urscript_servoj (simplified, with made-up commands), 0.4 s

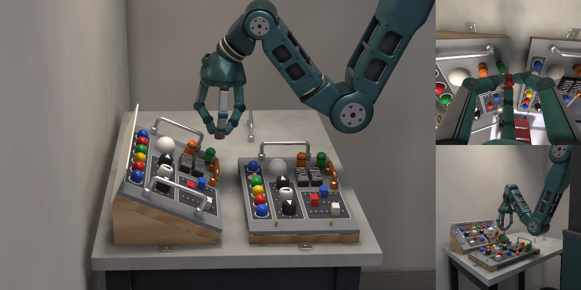R joints -27 16 126 -12 -103 -155, 433 173 980, 0 16 -99, -100 5 0, 15, tips 0 -14 152, 15 8 152, -14 8 152. Torso joints 706. Base. Camera -84 1463 1546, 34 -85 -40, -93 -38 1
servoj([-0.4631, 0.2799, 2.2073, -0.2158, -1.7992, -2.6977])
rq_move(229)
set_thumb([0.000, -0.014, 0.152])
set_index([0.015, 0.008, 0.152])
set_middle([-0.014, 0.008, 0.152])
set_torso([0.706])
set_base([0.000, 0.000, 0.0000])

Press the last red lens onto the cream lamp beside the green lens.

servoj([-0.5318, 0.0350, 2.3428, -0.0861, -1.6694, -2.7883])
rq_move(255)
set_thumb([0.000, -0.006, 0.148])
set_index([0.004, 0.002, 0.146])
set_middle([-0.004, 0.002, 0.147])
set_base([0.000, 0.000, 0.0002])
